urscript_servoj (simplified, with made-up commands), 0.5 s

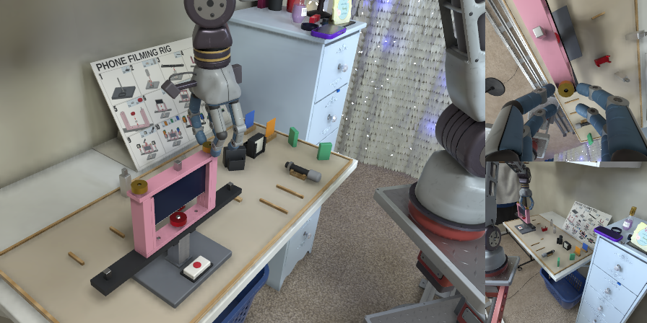R joints 11 21 100 -3 64 63, 774 -110 1071, -10 -3 -99, 30 -96 0, 31, tips 19 -24 147, 18 24 147, -18 23 146, -18 -23 147. Torso joints 420. Base. Camera 940 519 1429, -28 -80 -52, -96 28 7
servoj([0.1956, 0.3645, 1.7491, -0.0503, 1.1194, 1.0982])
rq_move(191)
set_thumb([0.019, -0.024, 0.147])
set_index([0.018, 0.024, 0.147])
set_middle([-0.018, 0.023, 0.146])
set_ring([-0.018, -0.023, 0.147])
set_torso([0.420])
set_base([0.000, 0.000, 0.0000])

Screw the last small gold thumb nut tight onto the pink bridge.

servoj([0.1838, 0.3502, 1.7767, -0.1192, 1.0220, 0.0647])
set_base([0.000, 0.000, -0.0002])
